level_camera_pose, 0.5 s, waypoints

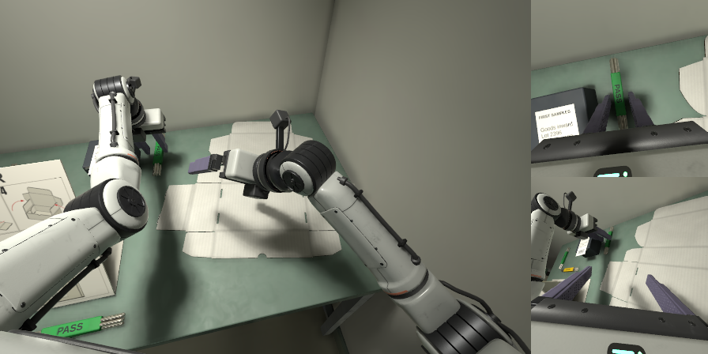R -93 430 365, -58 65 49, 79 58 19, 128. L -335 542 570, -6 94 33, 99 0 17, 41. Base. Head 10 50. Camera 581, 0 77 64, 100 0 0
R477607341442565549579558519128 L416635392494594533599500517041 B500500500 E500500

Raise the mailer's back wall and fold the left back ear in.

R472622341438551560578551537124 L425633385495597522599503511038
